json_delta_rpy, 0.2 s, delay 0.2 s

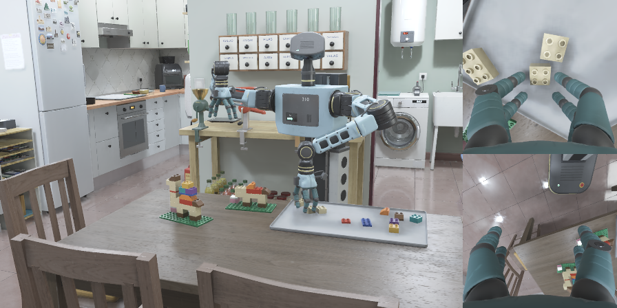R 292 -319 334, 0 0 -100, 0 100 0, 112, tips 19 -66 131, 19 66 131, -19 66 131, -19 -66 131. L 423 235 31, 0 0 -100, 49 87 0, 42, tips 18 29 131, 19 -30 131, -19 -29 131, -19 29 131. Camera 1879 1183 609, -72 -66 -21, -67 74 -2

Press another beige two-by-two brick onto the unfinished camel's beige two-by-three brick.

{"left": {"position": {"x": -0.1, "y": 0.0, "z": -0.5}}}
